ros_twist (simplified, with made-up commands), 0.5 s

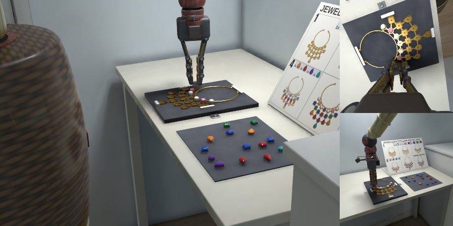R 647 404 832, 0 0 -100, -91 41 0, 11. Camera 57 -674 1246, 39 83 -39, 89 -44 -6

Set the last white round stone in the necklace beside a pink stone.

twist: {linear: {x: 0.001, y: -0.001, z: -0.025}, angular: {x: 0.00, y: 0.00, z: 0.00}}
gripper: {position: 0.000}
